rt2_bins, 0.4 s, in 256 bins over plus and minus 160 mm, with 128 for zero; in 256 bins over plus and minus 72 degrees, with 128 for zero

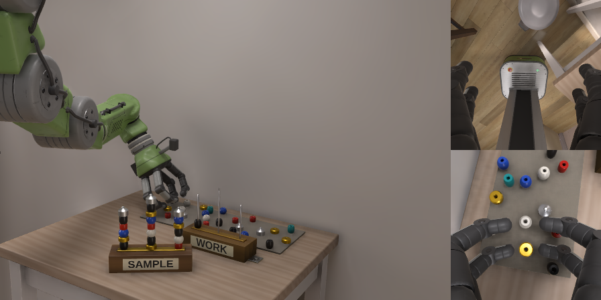R 489 -476 846, -29 -48 -83, -87 50 1, 29, tips 18 -23 130, 18 23 131, -18 23 130, -18 -23 130. L 460 -10 987, 0 0 -100, 0 -100 0, 126, tips 18 74 147, 18 -74 147, -18 -74 147, -18 74 147. Base. Camera -658 -377 1253, 96 -18 -23, -18 -98 3

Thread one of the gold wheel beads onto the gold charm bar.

0 128 128 118 127 128 128 219 128 133 128 128 123 128 128 123 128 128 133 128 128 128 128 128 128 128 0 128 128 128 128 128 128 128 128 128 128 128 128 128 128 128
